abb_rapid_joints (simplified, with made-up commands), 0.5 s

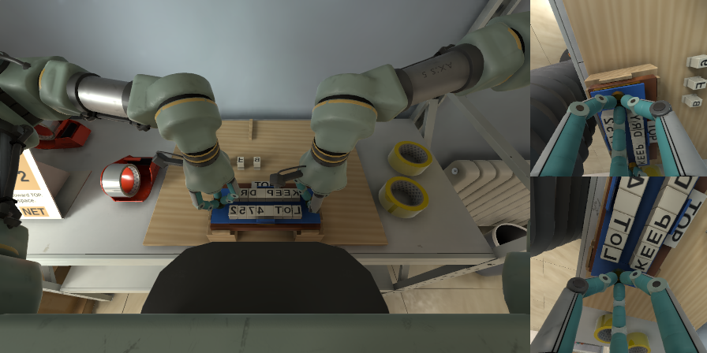R joints 108 30 -106 135 -110 89 -93, 335 -105 1005, 0 0 -100, 98 -19 0, 7, tips 0 -11 146, 10 5 146, -10 7 146. L joints 95 31 -90 135 -120 108 88, 335 103 1005, 0 0 -100, 94 33 0, 8, tips 0 13 146, 9 -7 146, -10 -5 146. Torso joints 394. Base. Head 0 54. Camera 97 0 1419, 58 0 -81, 0 -100 0
T_ROB_R: MoveAbsJ [108.2,29.9,-106.0,135.1,-109.7,88.5,-92.7], v10, fine, tool0;
T_ROB_R: g_MoveTo 6.6;
T_ROB_R: Set_thumb [0.0,-10.9,145.8];
T_ROB_R: Set_index [10.1,5.1,146.0];
T_ROB_R: Set_middle [-9.5,6.7,145.9];
T_ROB_L: MoveAbsJ [94.6,31.4,-90.1,134.9,-120.3,107.9,88.4], v10, fine, tool0;
T_ROB_L: g_MoveTo 7.7;
T_ROB_L: Set_thumb [0.0,12.8,146.4];
T_ROB_L: Set_index [9.5,-6.8,145.7];
T_ROB_L: Set_middle [-10.1,-4.5,145.7];
Set_torso [394.4];
Set_base [0.0,0.0,0.0];
Set_head [0.0,54.1];

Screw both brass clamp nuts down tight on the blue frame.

T_ROB_R: MoveAbsJ [101.3,31.0,-99.1,134.9,-114.8,97.2,-20.5], v60, fine, tool0;
T_ROB_R: g_MoveTo 13.0;
T_ROB_R: Set_thumb [0.0,-14.3,147.6];
T_ROB_R: Set_index [12.1,8.1,148.1];
T_ROB_R: Set_middle [-12.5,6.7,147.9];
T_ROB_L: MoveAbsJ [102.4,30.7,-100.3,135.1,-114.5,95.6,18.3], v100, fine, tool0;
T_ROB_L: g_MoveTo 12.2;
T_ROB_L: Set_thumb [0.0,12.1,147.0];
T_ROB_L: Set_index [13.5,-6.7,147.8];
T_ROB_L: Set_middle [-12.1,-9.5,147.7];
Set_torso [393.1];
Set_base [0.0,0.1,0.0];
